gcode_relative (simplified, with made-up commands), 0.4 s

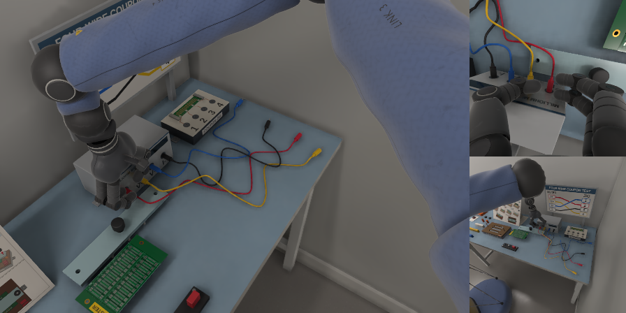R 801 -244 67, 7 -17 -98, -41 89 -18, 22, tips 0 -23 158, 15 22 160, -15 21 160. Base. Camera 230 -89 759, 53 -43 -73, -63 -78 0

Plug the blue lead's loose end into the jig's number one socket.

G91 G1 X10.3 Y-68.9 Z42.5 A0.0 B0.0 C0.0 S22.6
